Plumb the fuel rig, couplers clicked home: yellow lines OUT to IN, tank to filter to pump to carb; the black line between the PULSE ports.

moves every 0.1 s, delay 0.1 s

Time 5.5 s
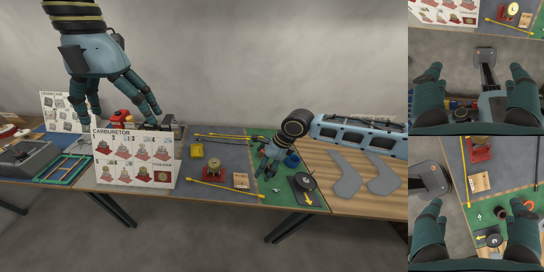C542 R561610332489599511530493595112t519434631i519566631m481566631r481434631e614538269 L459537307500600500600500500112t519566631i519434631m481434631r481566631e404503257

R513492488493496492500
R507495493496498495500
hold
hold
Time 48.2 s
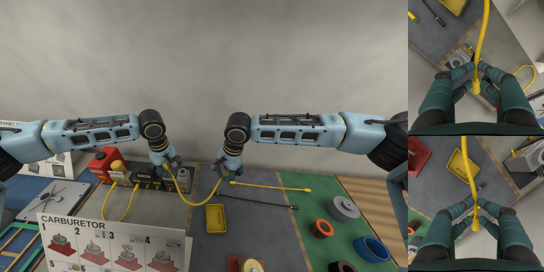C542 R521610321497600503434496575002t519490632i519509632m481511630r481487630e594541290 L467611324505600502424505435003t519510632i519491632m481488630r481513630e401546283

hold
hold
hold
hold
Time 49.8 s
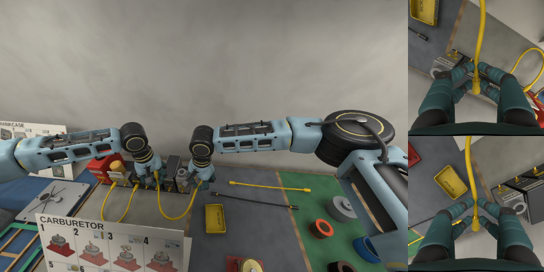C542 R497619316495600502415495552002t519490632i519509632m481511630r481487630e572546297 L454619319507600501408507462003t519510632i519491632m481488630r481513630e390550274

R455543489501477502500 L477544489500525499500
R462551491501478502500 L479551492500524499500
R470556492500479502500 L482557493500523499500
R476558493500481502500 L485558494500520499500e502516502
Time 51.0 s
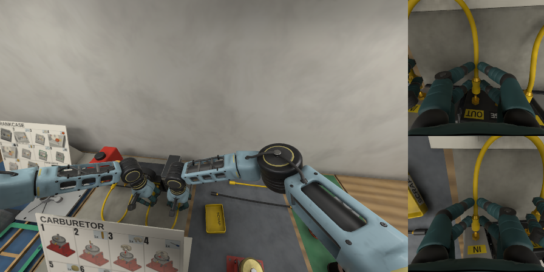C542 R473654310491600499401491509002t519490632i519509632m481511630r481487630e547568296 L441655314509600497401509511003t519510632i519491632m481488630r481513630e388562271

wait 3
R502499499 L501499500
L502499500
hold
R502499499
hold
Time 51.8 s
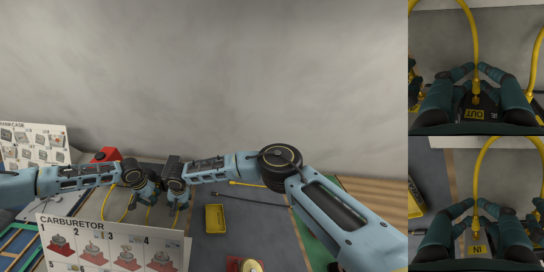C542 R473654310491600499401491509002t519490632i519509632m481511630r481487630e547568296 L441655315509600497401509511003t519510632i519491632m481488630r481513630e388562271

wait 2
R501500502 L501498502
R501500505 L502497505
R501500509 L502498508
R502499511 L503498511
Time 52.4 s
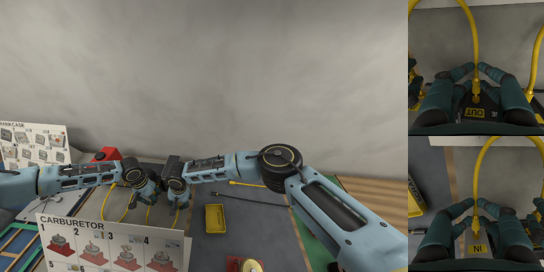C542 R474654311491600499401491509002t519490632i519509632m481511630r481487630e547568296 L441655316509600497401509511003t519510632i519491632m481488630r481513630e388562271

R502500513 L503499513
R503500515 L503499515
R503501515 L503500515
R503501516 L503499515
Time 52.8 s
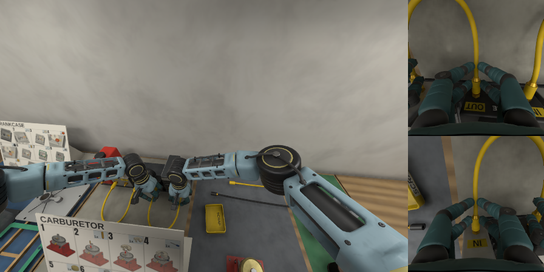C542 R474655315491600499401491509002t519490632i519509632m481511630r481487630e546569296 L442655319509600497401509511003t519510632i519491632m481488630r481513630e390562274

R504502518 L503499516
R504502521 L503500519
L503500519
R504503520
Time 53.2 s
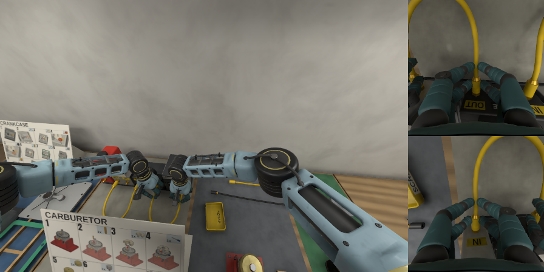C542 R474655320491600498401491509002t519490632i519509632m481511630r481487630e545571299 L442655325509600496401509511003t519510632i519491632m481488630r481513630e393563280

hold
hold
hold
R503502516 L502500514
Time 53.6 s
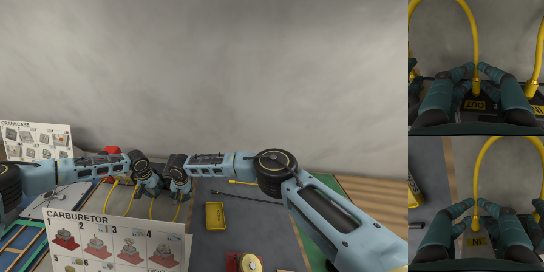C542 R474655322491600498401491509002t519490632i519509632m481511630r481486630e545572300 L442655326508600496401509511003t519510632i519491632m481488630r481513630e394564282

R503502512 L501499511
R502502507 L501499506
R502501502 L501498502
R502500499e501493503 L501498499
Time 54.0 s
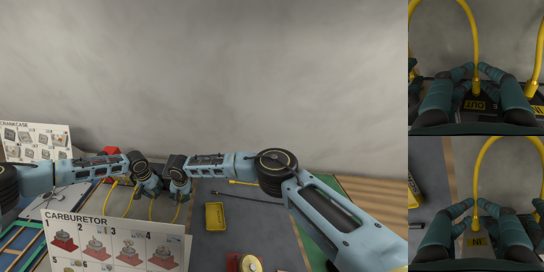C542 R474655320491600498401491509002t519490632i519509632m481511630r481487630e545571299 L442655324509600496401509511003t519510632i519491632m481488630r481513630e393564280

R502500497 L500498497
R502500497r500550449 L501498497
R502500497
hold
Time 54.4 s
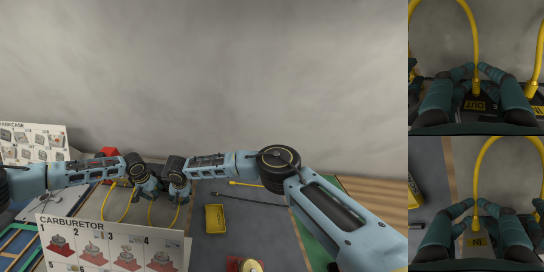C542 R474654316491600499401491509002t519490632i519509632m481511630r481487630e546569296 L442654320509600497401509511003t519510632i519491632m481488630r481513630e391562274

hold
hold
R501499498 B500500500
hold
hold
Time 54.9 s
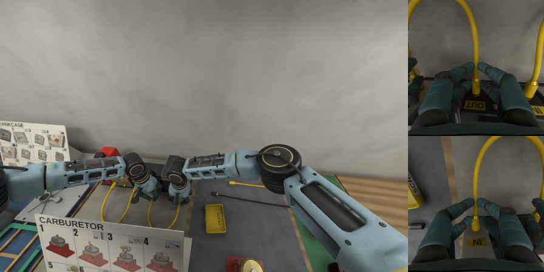C542 R474654315491600499401491509002t519490632i519509632m481511630r481487630e546568295 L442654320509600497401509511003t519510632i519491632m481488630r481513630e390562273

hold
Rt500539467i500450444m500453452r500549452 Lt500461468i500550445m500548452r500451452
Rt500525482i500463469m500465474r500536474 Lt500475482i500537470m500536474r500463474
Rt500501496i500494494m500493496r500508496 Lt500499496i500506494m500507496r500492496
Rt500488500i500513499m500510501r500491501 Lt500512499i500487499m500490500r500509500
Rt500487501i500516500m500512501r500490501 Lt500513501i500485500m500489501r500510501
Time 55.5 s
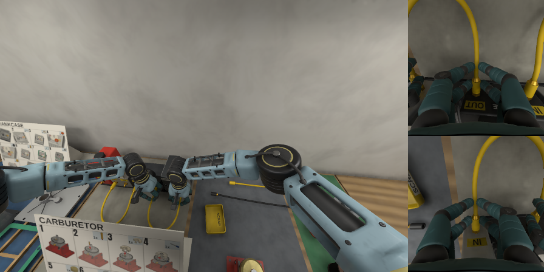C542 R474654315491600499401491509003t519489631i519509631m481512630r481486630e546568295 L442654320509600497401509511004t519511631i519491631m481487630r481514630e390562273

Rt500487501i500516501m500512501r500490501 Lt500514502i500483501m500488501r500510501
Rt500495500i500508500m500507500r500495500 Lt500505501i500493501m500494501r500505501
Rt500500499i500502500m500502500r500499500 Lm500499500r500501500
Rt500502500i500499500m500499500 Lt500498500i500502500
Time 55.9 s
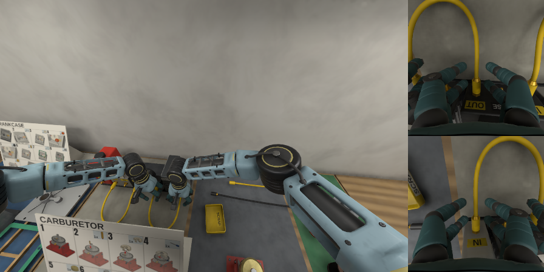C542 R474654315491600499401491509032t519476631i519524631m481524631r481477631e546568296 L442654320509600498401509511033t519525631i519476631m481476631r481524631e390562274

Rt500501500
L501499498i500501500
R501499497 L500498497
R501496496 L500495497
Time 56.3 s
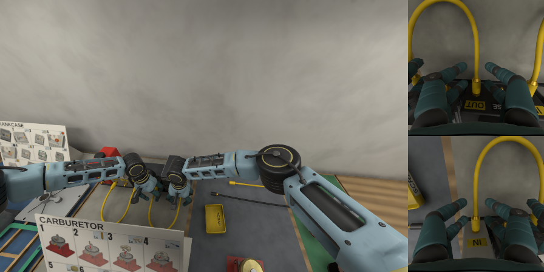C542 R474654315491600499401491509030t519477631i519523631m481523631r481477631e546568296 L442654320509600497401509511029t519523631i519477631m481477631r481523631e390562273

R502490494 L501490495
R506484492500502500500t500497500i500503500m500503500r500497500 L503484493500498500500t500503500i500497500m500497500r500503500
R514479487500505500500 L508479488500495501500
R525479482500510499500 L515479483500491501500i500497500
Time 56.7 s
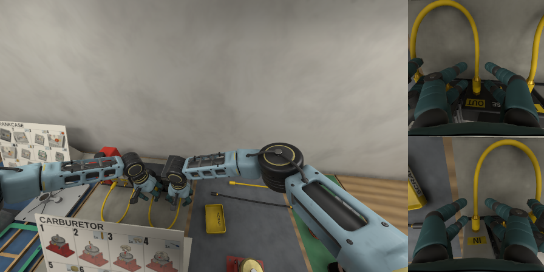C542 R474653314491600499401491509029t519477631i519523631m481523631r481477631e547567296 L442652319509600498401509511029t519523631i519477631m481477631r481523631e389561272

R539483477500515499500 L525483479500486501500
R551489475499520499500e547480504 L532489479500481501500
R560494477499523499500 L538493482500478501500
R565496482499525498500 L542496487499477501500
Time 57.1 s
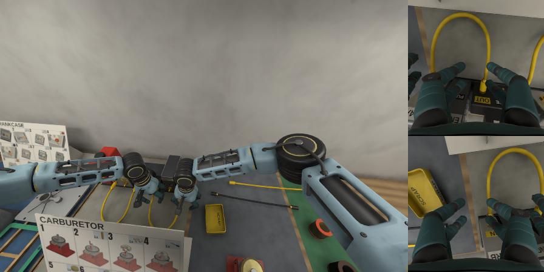C542 R484646308492600501403492523035t519474631i519526631m481526631r481474631e559561299 L448646313508600499400508497035t519526631i519474631m481474631r481526631e388560272

R568498487499526498500 L544498493499477501500
R570499492499526498500e558489488 L545499498500476501500e529505528
R572500495498526498500e559490483 L546500501500476501500e531505528
R573500497498526498500e559490478 L546499502500476501500e535505528
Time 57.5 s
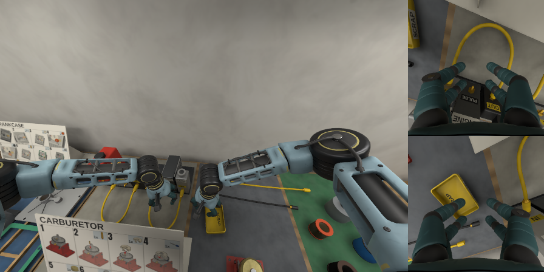C542 R505645304493600503413493549035t519474631i519526631m481526631r481474631e577557297 L461646311507600500404506472035t519526631i519474631m481474631r481526631e394562279

R573500498498526498500e559491473 L546499502500476501500
R573500498499526498500 L546499503500476501500
R573500498499527499500 L545499504500476501500
R573500499499527499500 L545499504499476501500
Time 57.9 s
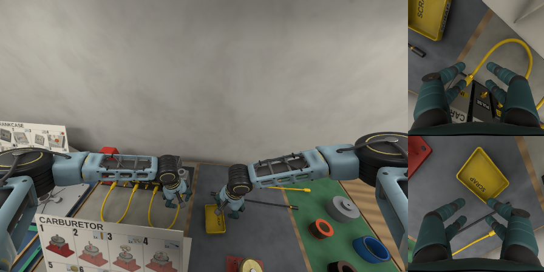C542 R527645304495600503430495571035t519474631i519526631m481526631r481474631e595553289 L475646312505600501415505448035t519526631i519474631m481474631r481526631e406563288

R573500499499526499500e552506451 L545499504499476500500
R573500499498526498500e547507447 L544499504500476500500
R573500499498526498500e542511443 L544500504500476500500
R574501500498526498500 L543500505500476501500
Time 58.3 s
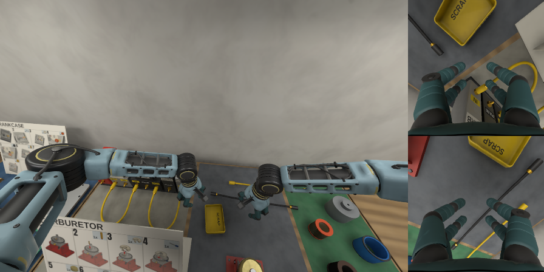C542 R550645304496600503453496588035t519474631i519526631m481526631r481474631e613554274 L490645314503600501432503427035t519526631i519474631m481474631r481526631e418566294

R574503502498526498500 L543502508499476501500
R573506506499526498500 L542505511499476500500
R571510511499526499500 L541510517499477500500
R567514516499525499500 L538514521500477500500e547511499
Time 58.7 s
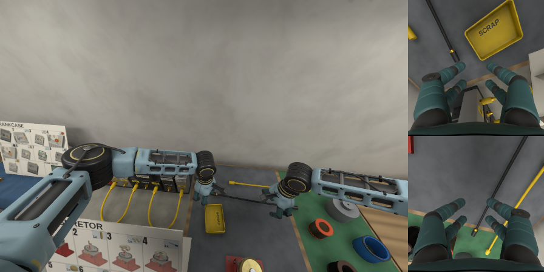C542 R573646306498600501480498598035t519474631i519526631m481526631r481474631e623556257 L503646317501600500453501411035t519526631i519474631m481474631r481526631e432569297

R560516519499523499500 L534517524500479500500
R551516519499520499500 L529516523500482500500
R538513515500515499500 L521513518500487499500
R524508510500510499500 L513508512501491499500
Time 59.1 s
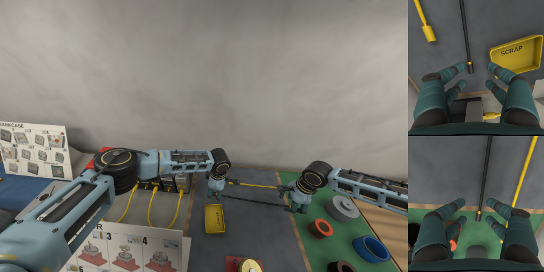C542 R593651312498600500506500600035t519474631i519526631m481526631r481474631e624558253 L515651324500600499476499403035t519526631i519474631m481474631r481526631e447573296

R512504505
hold
L499500500
R500499499
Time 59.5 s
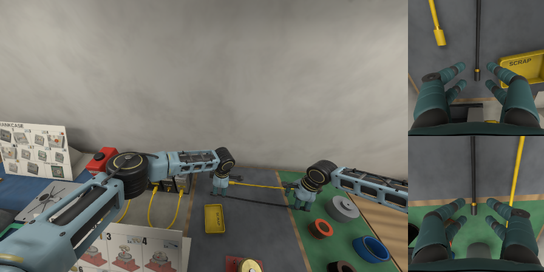C542 R599653314499600500515500599035t519474631i519526631m481526631r481474631e624558253 L518653327501600500484500401035t519526631i519474631m481474631r481526631e452575295

hold
hold
hold
hold
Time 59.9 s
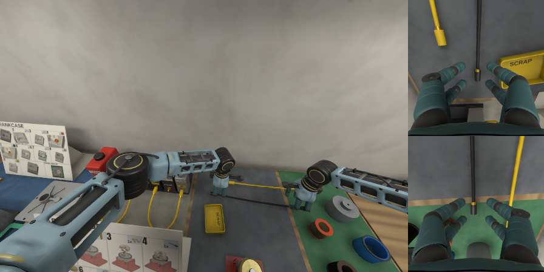C542 R600653314499600500515500599035t519474631i519526631m481526631r481474631e624558253 L518653328501600500484500401035t519526631i519474631m481474631r481526631e452575295

R497499499 L497500499
R496499499
hold
hold
hold
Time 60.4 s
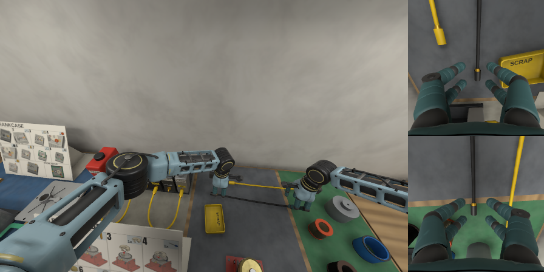C542 R599653315499600500515500599035t519474631i519526631m481526631r481474631e624558254 L518654328501600500484500401035t519526631i519474631m481474631r481526631e452575295

hold
R498505497500501500500t500503499i500494499m500495499r500506499 L498505498t500496499i500505499m500505499r500495499
R498511496t500513496i500480493m500480493r500520493 L497511498t500487496i500519494m500518494r500481494
R497519496t500506499i500491498m500491498r500509498 L496519497500499500500t500494498i500508498m500508498r500492498
R497524496500501500500t500515495i500478491m500478491r500522491 L496524497t500486496i500520493m500520493r500480493
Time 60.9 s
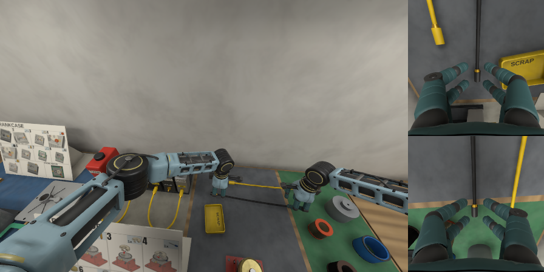C542 R599656314499600500516500599018t519481629i519516629m481516629r481484629e624559254 L518656327501600500484500401019t519518629i519483629m481483629r481517629e452576295

R497524497t500495502i500509503m500509503r500491503 L497524498t500506502i500492503m500492503r500508503
R498520498 L498521498
R498513499 L499514498
R499507499 L499508498m500494502
